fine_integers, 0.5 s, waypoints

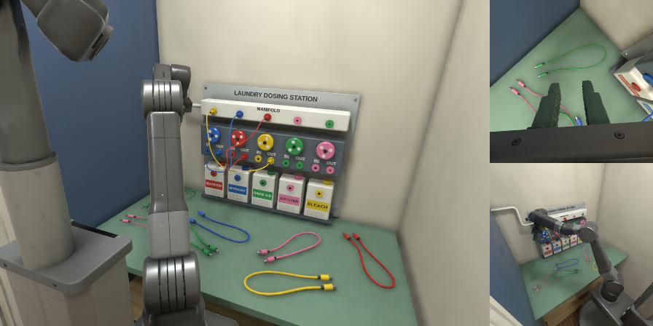R 638 363 400, 24 32 -91, 80 -60 0, 25. Base. Camera -345 -300 663, 89 31 -35, 34 -94 4
63752,36303,40034,-26003,-12932,-5504,2491,0,0,0

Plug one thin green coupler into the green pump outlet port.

60851,43665,27923,-19837,-20421,-3702,2491,7,-4,0
